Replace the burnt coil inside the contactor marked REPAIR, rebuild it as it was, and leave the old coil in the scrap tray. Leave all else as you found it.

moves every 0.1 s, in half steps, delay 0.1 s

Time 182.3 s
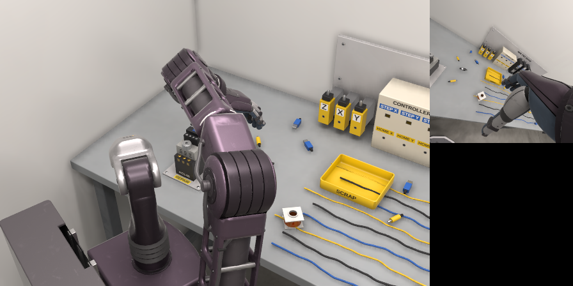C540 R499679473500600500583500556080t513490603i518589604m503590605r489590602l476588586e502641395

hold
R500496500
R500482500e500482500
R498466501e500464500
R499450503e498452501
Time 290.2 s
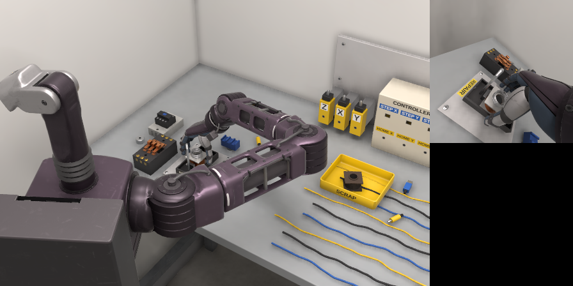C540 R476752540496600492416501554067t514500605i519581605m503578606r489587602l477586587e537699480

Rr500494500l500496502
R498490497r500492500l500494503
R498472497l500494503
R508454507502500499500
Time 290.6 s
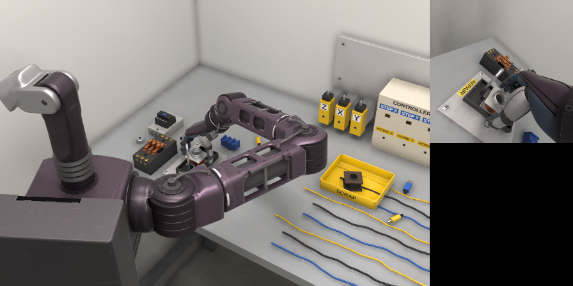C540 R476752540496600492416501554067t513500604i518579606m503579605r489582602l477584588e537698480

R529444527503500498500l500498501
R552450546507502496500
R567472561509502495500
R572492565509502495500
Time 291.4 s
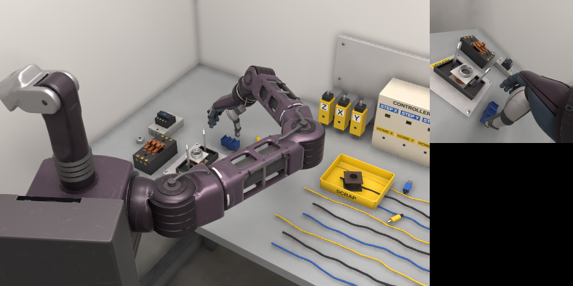C540 R497743557499600499417500556066t513500604i518579606m503579605r489579602l477580590e535696483

R502510503
hold
R497500499
hold
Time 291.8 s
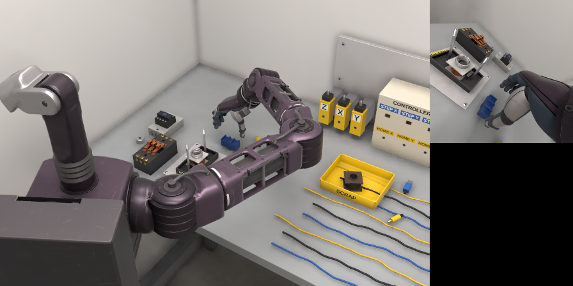C540 R498745558500600500417500556066t513500604i518579606m503579605r489579602l477580590e535697483

R498502497
R498516497
R497534499
R498542501
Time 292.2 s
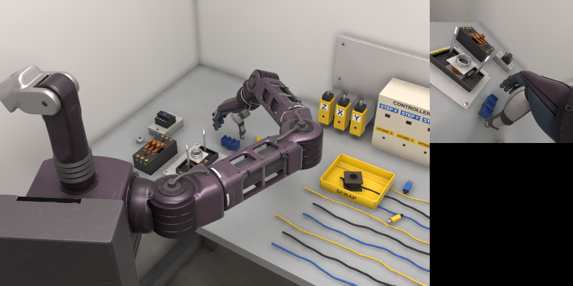C540 R498747558500600500417500557066t513500604i518579606m503579605r489579602l477580590e535698483

R498538501
R499530498
R499524498
R499512498
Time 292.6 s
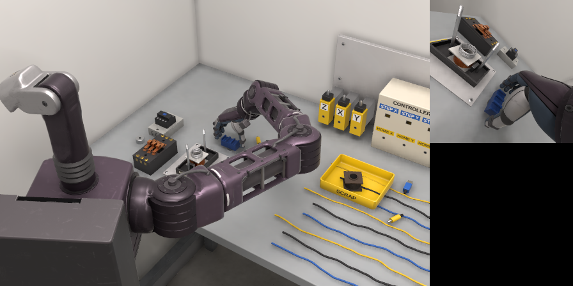C540 R498755558500600500417500556066t513500604i518579606m503579605r489579602l477580590e534701484

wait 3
R497500499
Rt500511500i500491500m500489500r500489500l500491502
Rt500513500i500489500m500488500r500487500l500489502
Rt500512500i500490500m500488500r500488500l500492501
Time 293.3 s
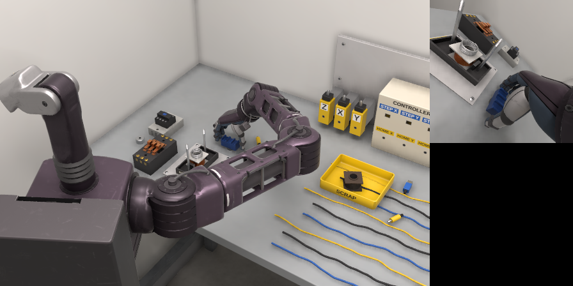C540 R498756558500600500417500556057t513505605i518574606m504574606r489574602l477575591e534702484

Rt500504500i500492500m500495500r500495500l500495500
Rt500499500i500496500m500500499r500497500l500496500
Rt500504500i500499500m500499500r500497500l500496500
Rt500512499i500498499m500498499
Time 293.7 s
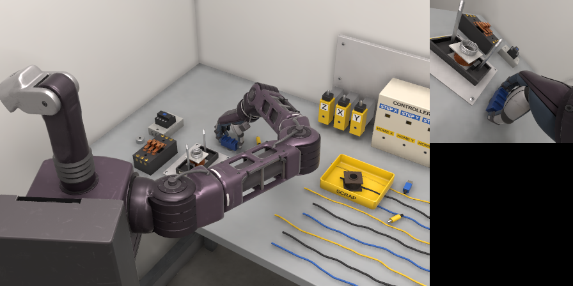C540 R498756558500600500417500556046t513509605i518567606m503568605r489566602l477568592e534702484

Rt501518497i500495499m500495499
R499492498t501515498i500494499
R499478498t501515498i500491499m500492499r500498500l500498500
R496456498
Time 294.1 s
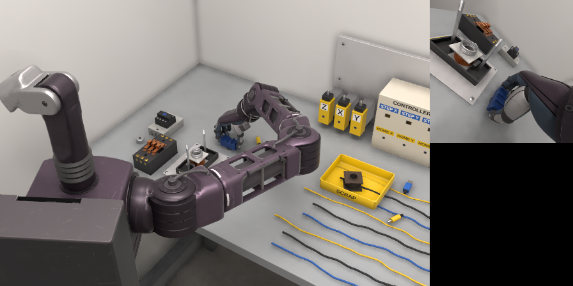C540 R498756558500600500417500556043t513513604i518569605m503569605r489563602l477565592e534702484

R496430498
R493406495e507456496
R487394489
R474396478
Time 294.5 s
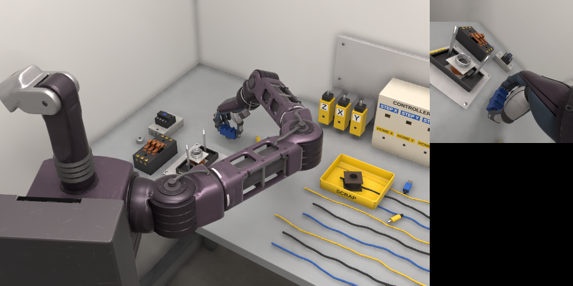C540 R498744558500600500418500557043t513512605i518568605m503568605r489562602l477564592e535697483

R459408466
R444428451500502500500
R429456437
R425494435e513488479
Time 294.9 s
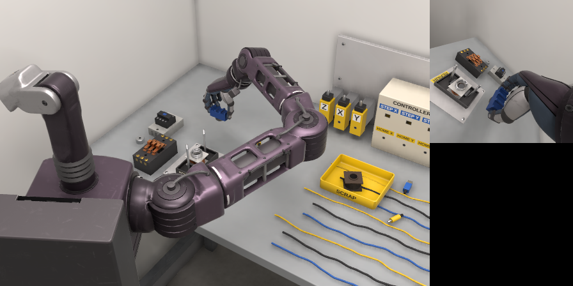C540 R490726552500600501418500557043t513512605i518568605m503568605r489562602l477564592e536689480

R433534439e510502485
R449560456e507514492
R468570472
R484560488
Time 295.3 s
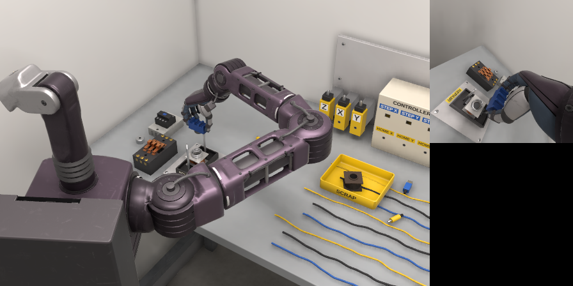C540 R478730541500600501418500557043t513512605i518568605m503568605r489562602l477564592e538689477

R493546495
R496526498
hold
R499502498
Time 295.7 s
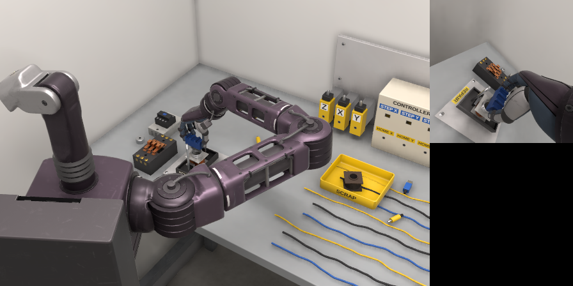C540 R476740540500600500418500557043t513512605i518568605m503568605r489562602l477564592e538693477

hold
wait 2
R497504499503498498500
R496508498505496497500
R496510498505496497500
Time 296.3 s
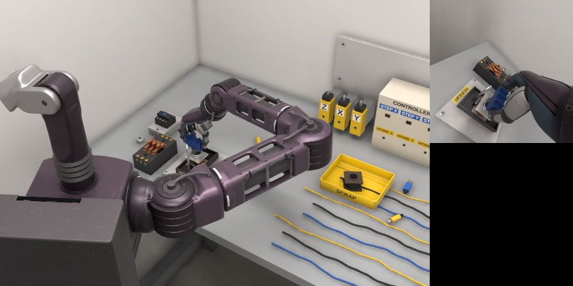C540 R476741540501600502417500556043t513512605i518568605m503568605r489562602l477564592e538693477

R499510498
R499510498
R497510499
R497510499
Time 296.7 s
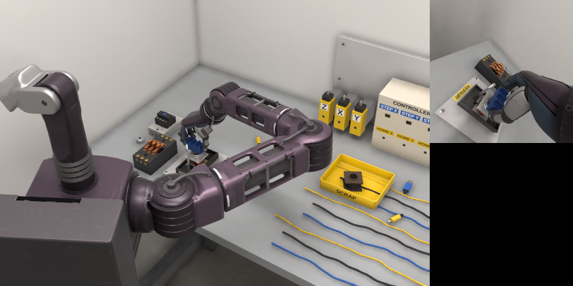C540 R476743540502600503417500555043t513512605i518568605m503568605r489562602l477564592e539694477

R497510499
hold
R497502499
hold
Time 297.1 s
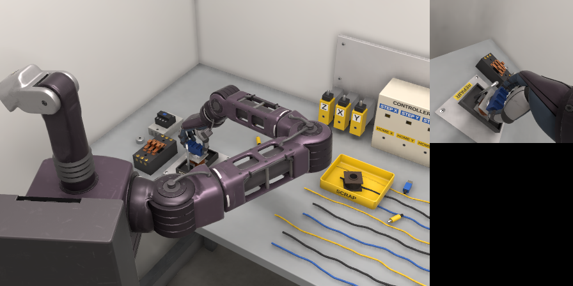C540 R476745540501600503417499555043t513512605i518568605m503568605r489562602l477564592e538695477

hold
Rt500512499i499493500m500494499
R499496498t500505500i500497500m500498500
Rt500499500i500501500m500501500r500501500l500501500
R497494499t500497500i500503500m500503500r500503500l500503500
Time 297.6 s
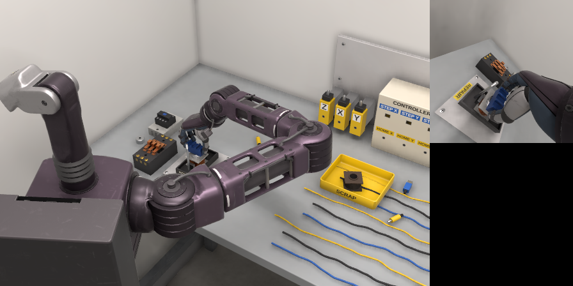C540 R476744540502600503417499555045t513511605i518568605m503568606r489562602l477564592e538695477

R496480500t500496500i500505500m500505500r500506500l500506500
R491462501500502500500t500484499i500515499m500515499r500519500l500518497
R475442505498504501500t500484500i500514500m500514500l500518496
R455432510t500488500r500515500e479464528
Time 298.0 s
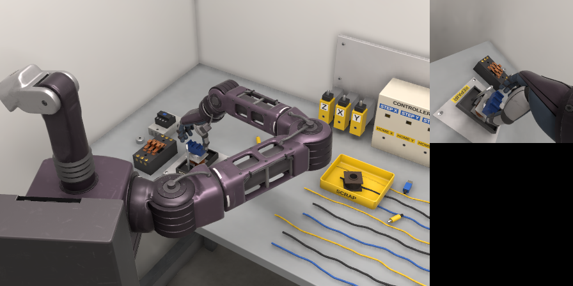C540 R475740540501600503417499556064t513501605i518579605m503578605r489574603l477576591e538693477

R430442519497504499500r500508500
R413464525497504499500
R402490526498504501500t500501500
R406512524499504503500
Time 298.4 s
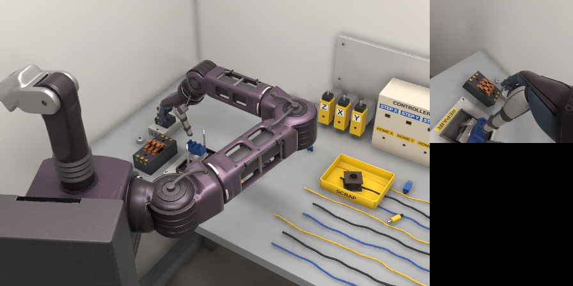C540 R461730544501600501419501558078t513494604i518585605m503585606r489585603l477584588e532687486

R428536519
R451548512498502501500e469514530
R475546505
R489532502
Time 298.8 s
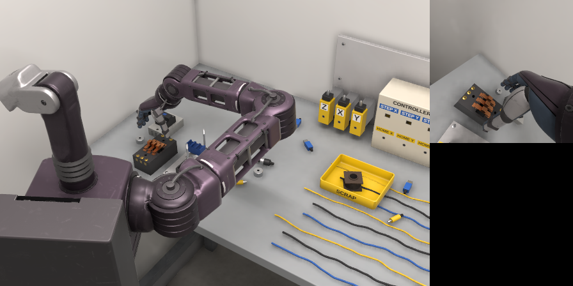C540 R448737548500600500420501560078t513494604i518585605m503585606r489585603l477584588e522689496

R495518499
hold
hold
hold
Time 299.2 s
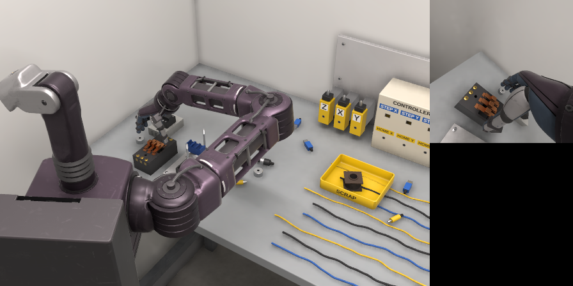C540 R447740548500600500420500560078t513494604i518585605m503585606r489585603l477584588e521690498

R499514498
R499532498
R500548496
R498552497
R498544497
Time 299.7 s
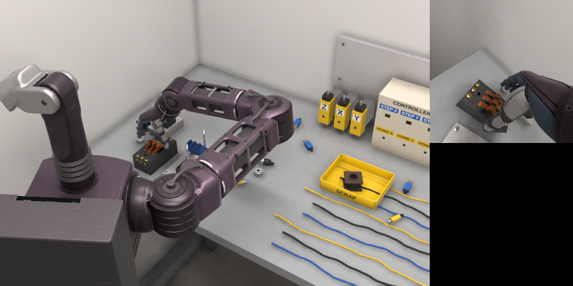C540 R448747548500600500420500560078t513494604i518585605m503585606r489585603l477584588e521695498

R498532497
R498524497
R499518498
R499510498
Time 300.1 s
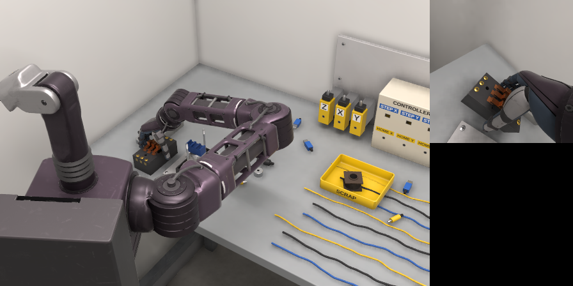C540 R448753548500600500420500560078t513494604i518585605m503585606r489585603l477584588e521697498

hold
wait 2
Rt500505500i500495500m500496500r500496500l500496502
hold
Rt500505500m500496500l500496502
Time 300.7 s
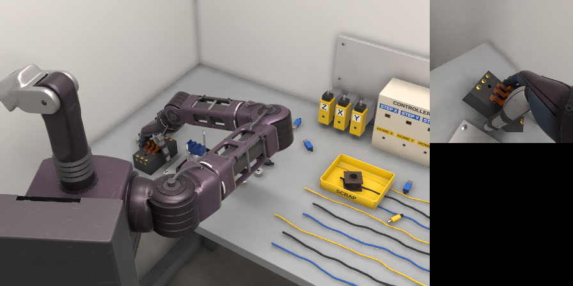C540 R448755548500600500420500560076t513495605i518584606m503584606r489585603l477584588e521698498

Rt499504500i500497500m500496500r500496500l500496502
Rt499505500i500496500m500495500r500496500l500496502
Rt500505500i500496500r500496500l500496502
Rt500504500i500496500m500495500r500496500l500495501
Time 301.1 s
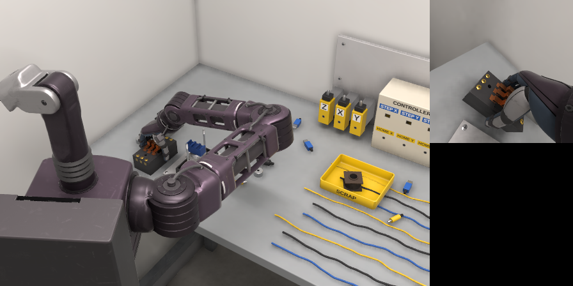C540 R448755548500600500420500560064t513501605i518578606m503578606r489579603l477578591e521698498

R497500499t500504500i500496500m500495500r500496500l500495501
Rt500504500i500496500m500495500r500496500l500498500
Rt500499500i500496500m500495500r500496500l500501500
Ri500501500m500500499r500496500
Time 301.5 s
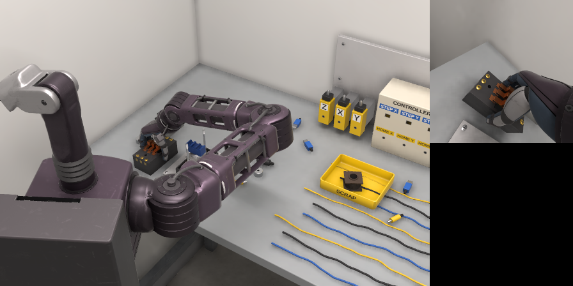C540 R448755548500600500420500560055t513505605i518573606m503573606r489574602l477573592e521698498

Rt500509500i500497500m500498499r500495500l500499500
Rt501520499i500493500m500497500l500499500
Rt501526497i500489499m500494499
R499490498t501524497i500489499m500493499l500499500
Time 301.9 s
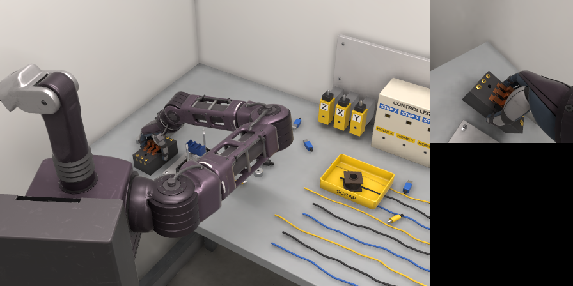C540 R448755548500600500420500560054t513506605i518572606m503572605r489572603l477573592e521698498

R499476498i500488499m500492499
R497448499r501496499
R496418498t500523497l500499500
R501392497e508438491
